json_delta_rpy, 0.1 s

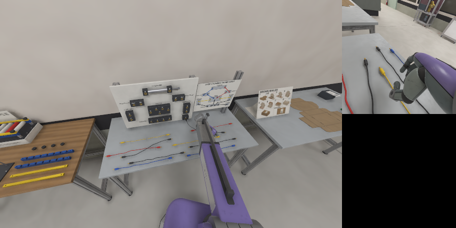R 710 -41 84, 34 -20 -92, -56 -83 -3, 12, tips 18 26 104, 17 70 105, 6 36 86, -8 32 78, -18 32 70. Base. Camera 37 189 920, 70 15 -70, 21 -98 0

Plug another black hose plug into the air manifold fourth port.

{"arm": {"position": {"x": -3.4, "y": -15.8, "z": -1.9}, "rotation": {"roll": 0.0, "pitch": 0.4, "yaw": -4.1}}}
